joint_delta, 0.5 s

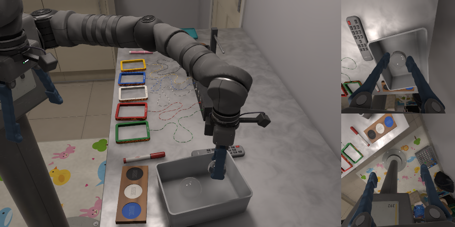R joints 114 33 -75 123 -102 127 -137, 327 -94 308, 0 0 -100, 13 -99 0, 124. L joints 95 12 -98 48 -116 108 -161, 690 120 112, -1 -1 -100, 31 -95 0, 47. Camera 823 -423 714, -36 70 -61, 90 44 -1

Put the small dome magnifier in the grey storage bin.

R499501501500500500500500 L490490498476497486493490
